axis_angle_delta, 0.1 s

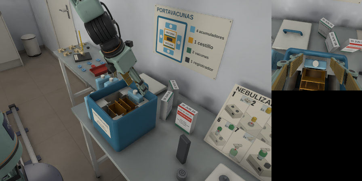R 692 -326 221, 43 1 -90, 1 -100 0, 98. Camera 251 -875 712, 50 63 -59, 77 -63 -2

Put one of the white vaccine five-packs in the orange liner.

position: 2.8 -0.3 1.9; rotation: -0.31 -0.58 -0.75 0.6
